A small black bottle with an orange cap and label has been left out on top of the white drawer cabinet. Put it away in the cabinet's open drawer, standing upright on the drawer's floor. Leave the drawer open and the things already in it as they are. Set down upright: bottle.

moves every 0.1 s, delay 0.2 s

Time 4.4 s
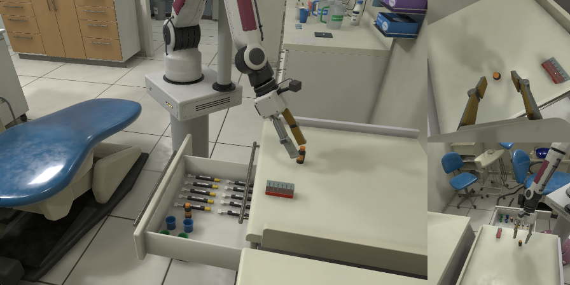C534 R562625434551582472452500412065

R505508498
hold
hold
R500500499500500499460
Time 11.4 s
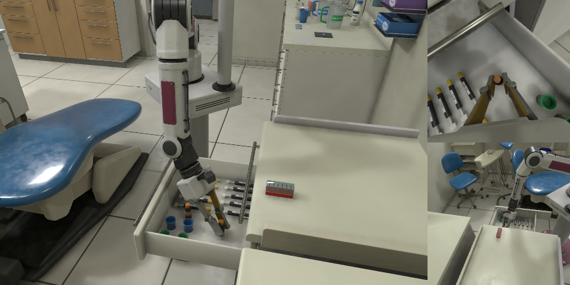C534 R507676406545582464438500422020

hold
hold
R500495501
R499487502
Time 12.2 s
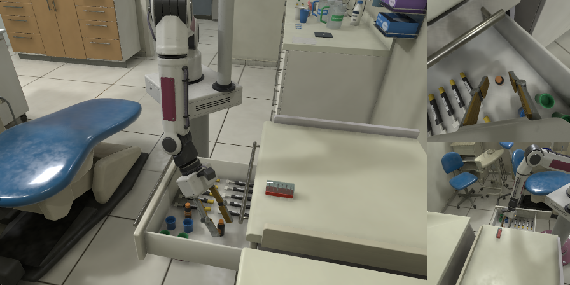C534 R507673406545582464438500422055

R489440509
R487439510
R486442511
R486446511
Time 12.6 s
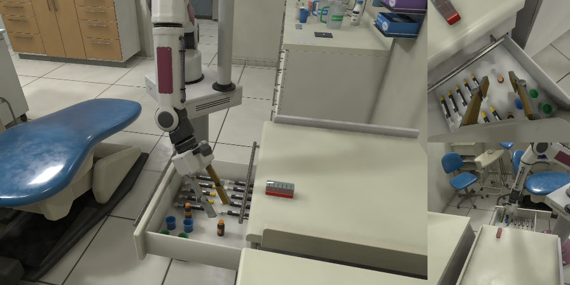C534 R504654408545581463438499422055

R488458509
R491471507
R495485504
R498493502
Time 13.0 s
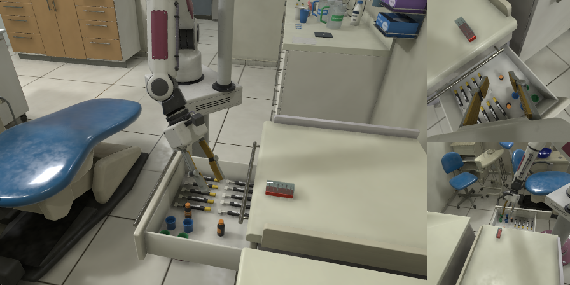C534 R499635412545581463438499422055

hold
hold
hold
hold
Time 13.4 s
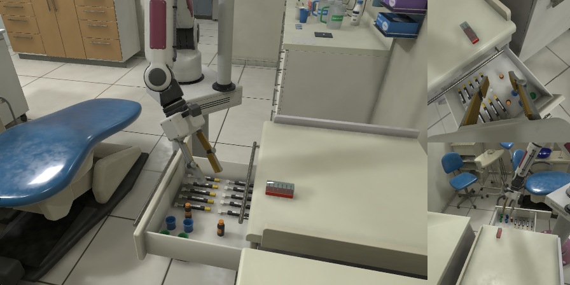C534 R498631413545582464438500422055

hold
hold
hold
hold
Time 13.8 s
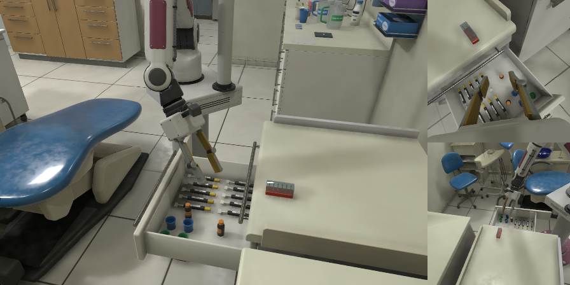C534 R498631413545582464438500422055

hold
hold
hold
hold
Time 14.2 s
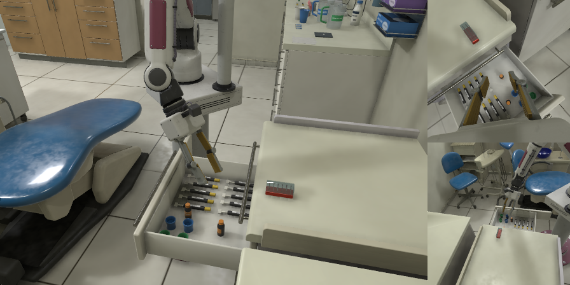C534 R498631413545582464438500422055

done
